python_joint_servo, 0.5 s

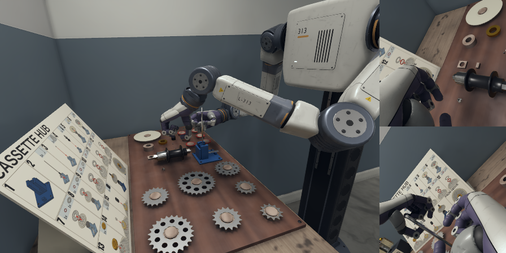R joints -19 18 -10 119 27 -8 75, 487 -134 968, 56 83 -3, 83 -56 0, 13, tips 17 27 106, 17 67 108, 7 44 72, -10 41 64, -22 39 56. L joints 49 4 -47 81 38 -74 0, 600 -80 953, 1 -1 -100, -65 76 -2, 10, tips 17 -29 106, 18 -65 107, 6 -43 75, -10 -40 66, -22 -39 60. Torso joints 756. Base. Camera 790 477 1210, -37 -87 -34, -91 40 -5
right.servo_j([-0.330, 0.312, -0.170, 2.077, 0.475, -0.144, 1.310])
right.gripper.move(0.013)
right.move_thumb(0.017, 0.027, 0.106)
right.move_index(0.017, 0.067, 0.108)
right.move_middle(0.007, 0.044, 0.072)
right.move_ring(-0.010, 0.041, 0.064)
right.move_little(-0.022, 0.039, 0.056)
left.servo_j([0.850, 0.065, -0.814, 1.408, 0.664, -1.289, -0.002])
left.gripper.move(0.010)
left.move_thumb(0.017, -0.029, 0.106)
left.move_index(0.018, -0.065, 0.107)
left.move_middle(0.006, -0.043, 0.075)
left.move_ring(-0.010, -0.040, 0.066)
left.move_little(-0.022, -0.039, 0.060)
torso.move(0.756)
base.move(0.000, 0.000, 0.000)

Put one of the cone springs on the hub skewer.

right.servo_j([-0.396, 0.404, -0.133, 2.109, 0.523, -0.093, 1.339])
right.move_middle(0.007, 0.043, 0.074)
right.move_ring(-0.010, 0.041, 0.066)
right.move_little(-0.021, 0.039, 0.059)
left.servo_j([0.886, -0.046, -0.935, 1.178, 0.398, -1.152, 0.427])
left.move_thumb(0.017, -0.029, 0.107)
left.move_index(0.017, -0.064, 0.108)
left.move_ring(-0.009, -0.040, 0.066)
left.move_little(-0.021, -0.039, 0.060)
